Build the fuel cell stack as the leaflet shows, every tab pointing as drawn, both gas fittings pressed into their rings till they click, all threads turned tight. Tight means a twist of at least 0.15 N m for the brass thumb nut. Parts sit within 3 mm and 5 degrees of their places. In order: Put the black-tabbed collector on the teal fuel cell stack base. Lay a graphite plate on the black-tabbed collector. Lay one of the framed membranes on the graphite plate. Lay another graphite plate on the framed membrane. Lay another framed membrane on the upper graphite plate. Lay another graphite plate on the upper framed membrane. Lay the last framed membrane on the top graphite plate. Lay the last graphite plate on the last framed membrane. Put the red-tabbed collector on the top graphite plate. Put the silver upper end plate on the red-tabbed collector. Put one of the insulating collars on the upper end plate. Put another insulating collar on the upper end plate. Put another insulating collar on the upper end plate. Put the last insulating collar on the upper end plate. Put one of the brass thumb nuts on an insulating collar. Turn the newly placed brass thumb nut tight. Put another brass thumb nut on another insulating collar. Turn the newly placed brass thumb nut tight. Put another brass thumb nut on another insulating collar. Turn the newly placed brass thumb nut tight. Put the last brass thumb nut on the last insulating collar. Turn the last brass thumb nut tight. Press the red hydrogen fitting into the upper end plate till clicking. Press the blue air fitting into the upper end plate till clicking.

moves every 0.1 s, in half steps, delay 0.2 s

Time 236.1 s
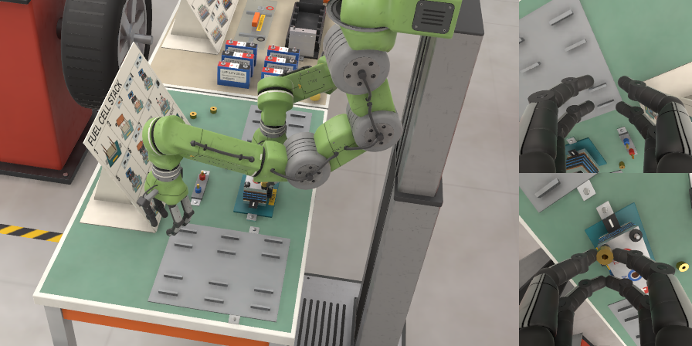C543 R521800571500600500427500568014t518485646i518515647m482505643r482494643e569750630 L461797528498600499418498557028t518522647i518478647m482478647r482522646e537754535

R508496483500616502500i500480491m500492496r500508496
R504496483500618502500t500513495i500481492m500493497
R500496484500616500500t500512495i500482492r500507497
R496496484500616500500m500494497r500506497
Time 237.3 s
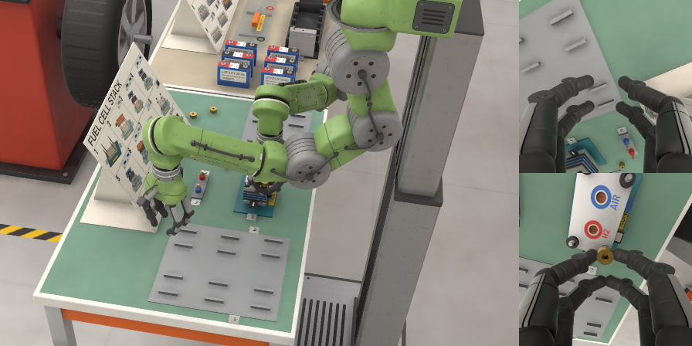C543 R517800563501600500600499495014t518485647i518515647m482506643r482494643e562760621 L461797528497600499418498557028t518522647i518478647m482478647r482522646e537754535

R493496505502566500500t500507497i500489496m500498499r500502499
R500496502502516500500t500502499i500496499m500499500r500501500
R506498499500466500500t499500500i500501500m500501500r500499500
R514498496500422500500t500499500i500501500
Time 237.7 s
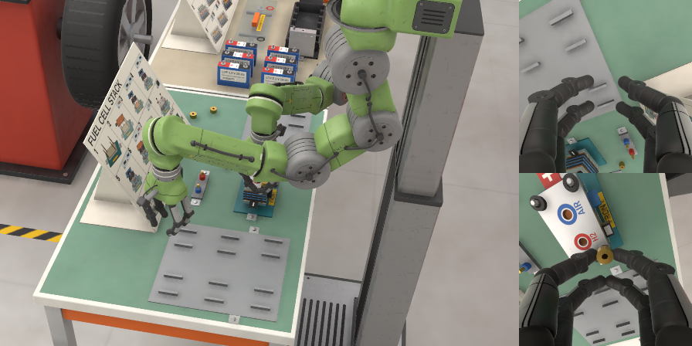C543 R515800564501600500580500440015t519484647i518516647m482506643r482493643e561762620 L461797528498600499418498557028t518522647i518478647m482478647r482522646e537754535

R518498498500396500500t500498500i500501499m500502500r500498500
R522500501500384500500t500497500i500501499m500503500r500498500
R521500503500384500500t500496500i500503499m500504500r500496500
R519500507498384500500t500498500i500503500r500497500
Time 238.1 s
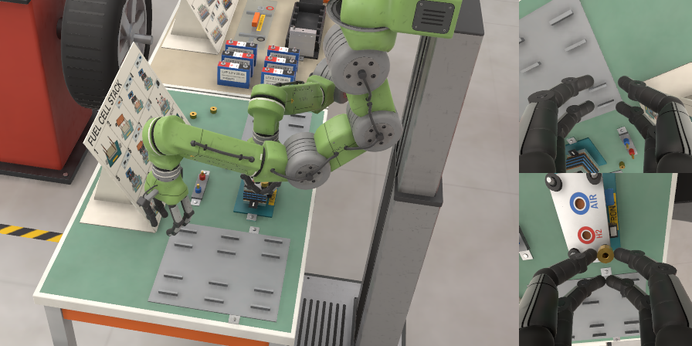C543 R517800563501600501600499493019t519482647i518518647m482508644r482492644e562759621 L461797527498600499418498557028t518522647i518478647m482478647r482522646e537754535

R517498510498384500500i500502500m500506502r500494502
R516500514500382500500t500501500i500501500m500507502r500494502
R514500516500382500500i500499500m500506502r500494502
R511500519500384500500m500504502
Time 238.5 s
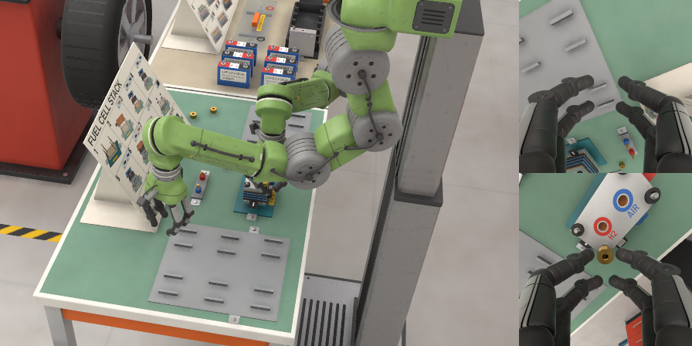C543 R520800564500600500573500568025t519480647i518520647m482513645r482487645e565756624 L461797528498600499418498557028t518522647i518478647m482478647r482522646e537754535

R507498519498384500500r500497501
R503498520498384500500
R500500518500384500500m500501500
R496500517500384500500
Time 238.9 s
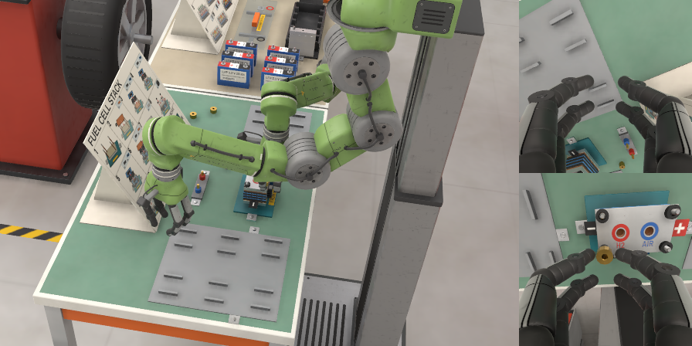C543 R522800568500600500499500600023t518480647i518520647m482519647r482482646e568753628 L461797528498600499418498557028t518522647i518478647m482478647r482522646e537754535

R492498515500388500500t500504500i500497500m500496500r500502500
R492498513498406500500t500506500i500495500m500495500r500504500
R495500509500430500500t500506500i500495500m500494500r500505500
R499500504500462502500t500502499i500499499m500498499r500501500
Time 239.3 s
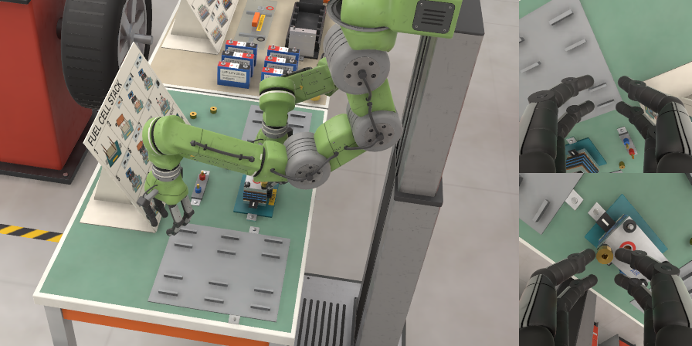C543 R520800571500600500423500564018t519483647i518517647m482516647r482483646e569749630 L461797528498600499418498557028t518522647i518478647m482478647r482522646e537754535

Rt500507497i500490496m500492496r500507497
Rt500512494i500482492m500485493r500514493
Rt500515494i500479491m500482492r500518492
Rt500516493i500478490m500486494r500514494
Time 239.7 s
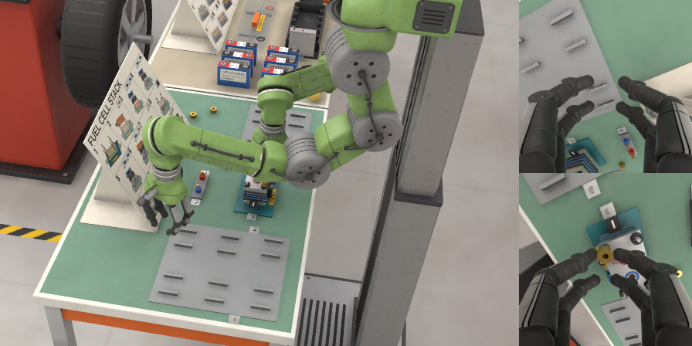C543 R520800571499600500413500550015t519484647i518516646m482510644r482488645e569749630 L461797528498600499418498557028t518522647i518478647m482478647r482522646e537754535

R502498502500500500500t500517493i500477490
R502498502500512500500t500516493i500478490
R506498499500534500500t499515494i500479491m500490495r500510495
R507498495500564500500t499514494i500480492m500491496r500509496
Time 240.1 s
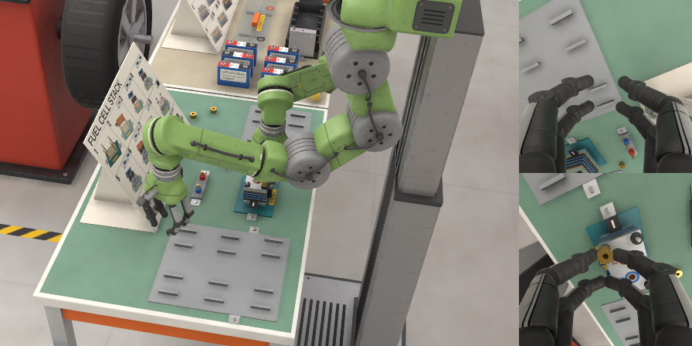C543 R520800571500600500414500550014t519485646i518515646m482505643r482493643e569749630 L461797528498600499418498557028t518522647i518478647m482478647r482522646e537754535

R511498490500592500500i500481492
R510498486500610500500i500483493m500492497r500508497
R508500485500616500500t501513495m500493497r500507497
R506498483500616500500
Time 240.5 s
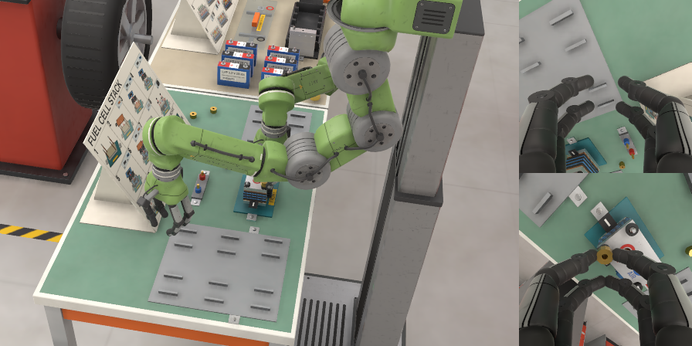C543 R521800570500600500448500586014t518485647i518515646m482505643r482493643e568752629 L461797527497600499418498557028t518522647i518478647m482478647r482522646e537754535

R502498484500616500500i500484494m500494497r500507497
R498500484500618500500t500512495i500485494r500506497
R494500485500618500500m500495497
R490500487500616500500t500511496i500485494r500505498
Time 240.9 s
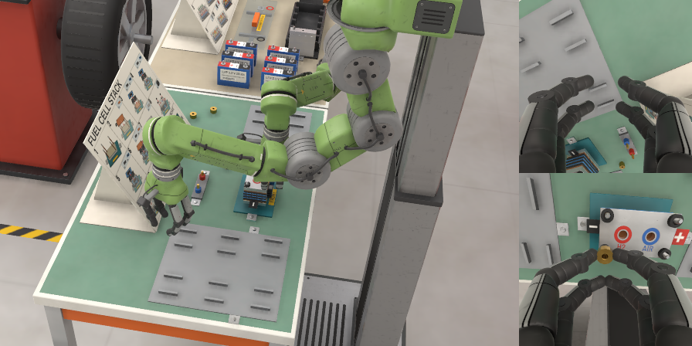C543 R522800566500600500537500593014t518485647i518515646m482505643r482493643e566755626 L461797528497600499418498557028t518522647i518478647m482478647r482522646e537754535

R488498489500616500500m500495498
R487498492500616500500
R485500496500618500500
R484500500500616500500
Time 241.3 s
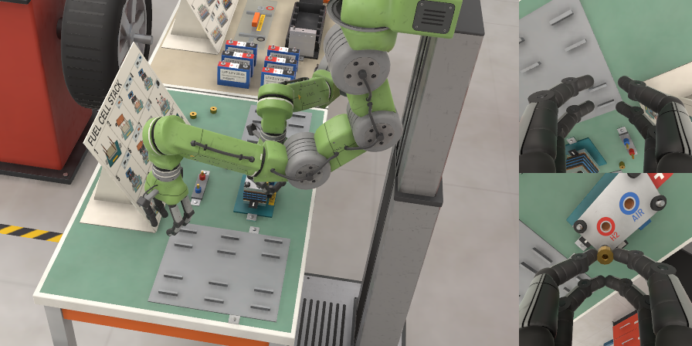C543 R519800563500600500589500545014t518485647i518515646m482505643r482493643e563759623 L461797528497600499418498557028t518522647i518478647m482478647r482522646e537754535

R484500502500616500500
R487498506500604500500t500510496i500486495m500496498r500504498
R491498505500582500500e495502495
Rt500505498i500493497m500498499r500502499e498496498
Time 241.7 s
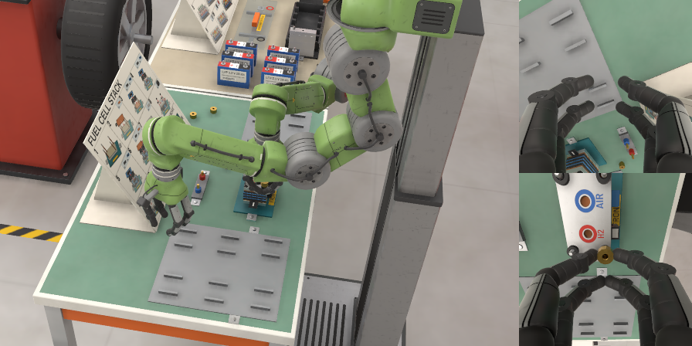C543 R515800563500600500591500458014t518485647i518516647m482505643r482493643e561761621 L461797528497600499418498557028t518522647i518478647m482478647r482522646e537754535

R504500499500490500500t501500500i500499500m500499500r500501500
R510500497500442502500t500499500i500501500m500501500r500499500
R516500496500408502500t500499500i500501500m500502500r500498500
R520500499500390500500t499498500i500502500m500502500r500498500
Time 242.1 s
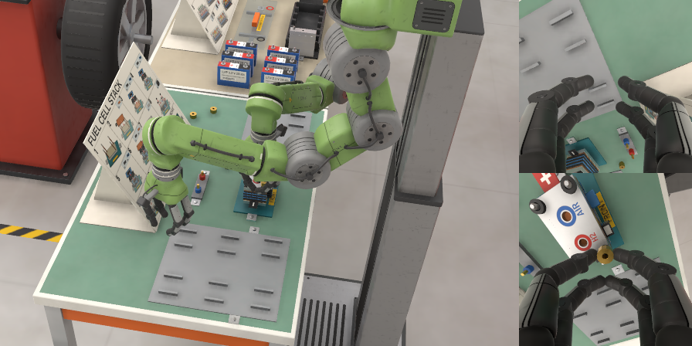C543 R515800564500600500587500450017t519484647i518517647m482506644r482492644e561760621 L461797528498600499418498556028t518522647i518478647m482478647r482522646e537753535

R520498501500384500500t500497500i500502500m500503500r500497500
R519498505500384500500t500497500i500503500m500503500r500497500
R519500509500384500500i500501499m500507501r500495501
R518500512500384500500t500500499m500508502r500494502
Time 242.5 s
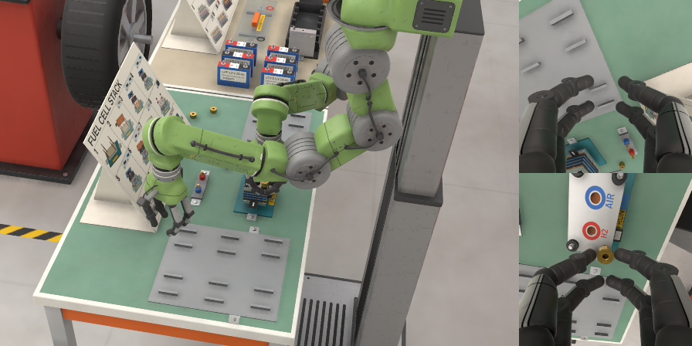C543 R518800563500600500597500524022t518481647i518519647m482509644r482490644e563758623 L461797527498600499418498557028t518522647i518478647m482478647r482522646e537753535

R514498514498384500500m500508502r500494502
R510498517498382500500m500505502r500495502
R509500519500384500500m500503501
R505500520500384500500
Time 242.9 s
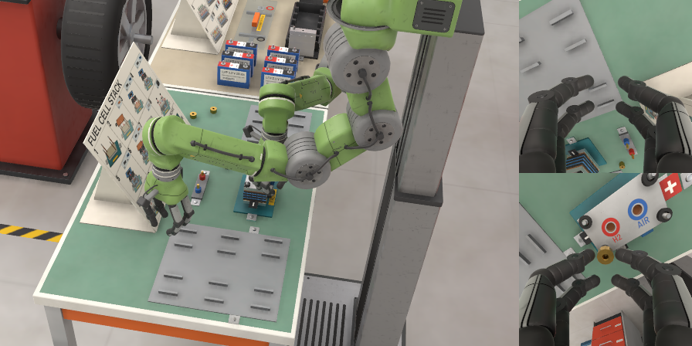C543 R521800566500600500539500592023t518481646i518520646m482518646r482483646e566755626 L461797528498600499418498557028t518522647i518478647m482478647r482522646e537753535

R500498518500384500500
R497498519500384500500
R494500517500382500500
R494500515500396500500t500504500i500496500m500496500r500505500
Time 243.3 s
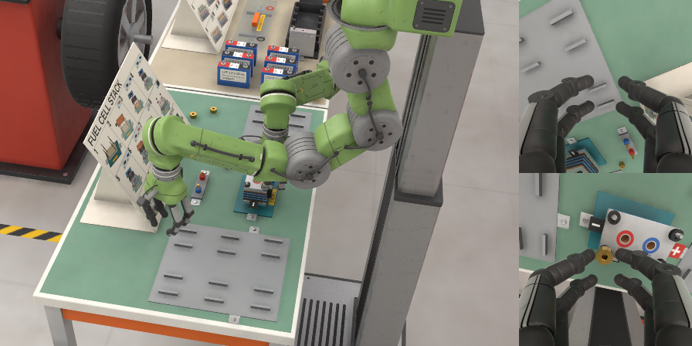C543 R521800569500600500459500591023t518481646i518520646m482519646r482481646e568751629 L461797528498600499418498557028t518522647i518478647m482478647r482522646e537753535

R493498509498418500500
R497498506500446500500t500504500m500496500r500505500
Rt500499500i500496500m500497500
R502500502500494500500t500503499i500495499m500496499r500505499
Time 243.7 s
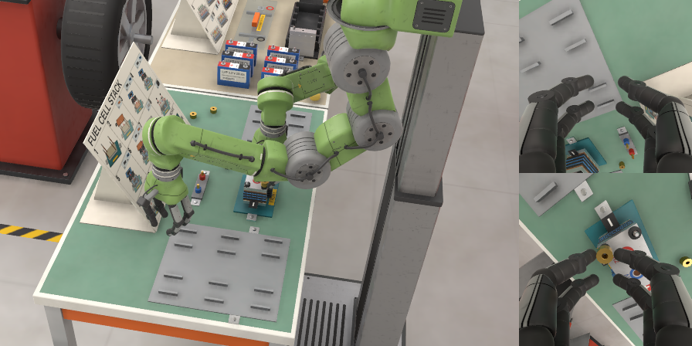C543 R520800571500600500415500552018t518483647i518517646m482515646r482486647e569748630 L461797528498600499418498557028t518522647i518478647m482478647r482522646e537753535

Rt500510496i500487495m500488495r500513494
Rt500516494i500480491m500481491r500520490
R504500499500512502500t500516493i500479490m500483491
R506500497500534502500t500516493i500478490m500486493r500514493
